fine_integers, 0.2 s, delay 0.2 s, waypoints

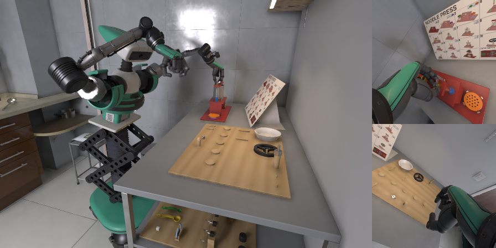R 471 -234 327, 6 0 -100, 100 1 6, 17, tips 17 24 106, 17 70 108, 6 43 74, -10 40 66, -21 39 59. L 547 324 236, 0 0 -100, -62 -78 0, 13, tips 15 -33 124, 24 -63 126, 6 -59 125, -10 -40 65, -21 -39 59. Base. Camera 781 -1035 447, -29 89 -35, 95 31 0
47091,-23433,32712,21804,22057,596,1699,1666,2442,10615,1704,6956,10788,591,4326,7413,-951,3989,6572,-2104,3885,5936,54658,32376,23573,-29609,10384,8,1268,1516,-3306,12379,2380,-6265,12580,619,-5884,12461,-963,-3990,6529,-2135,-3896,5902,0,0,0

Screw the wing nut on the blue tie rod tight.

47022,-23523,32790,21892,22029,611,1720,1637,2414,10714,1704,6883,10781,621,4367,7304,-955,3994,6571,-2083,3878,5941,54472,32383,23611,-21820,22585,59,0,1643,-4701,11920,2193,-5291,12289,599,-5351,12192,-960,-3988,6122,-2034,-3945,5613,4,-13,-12
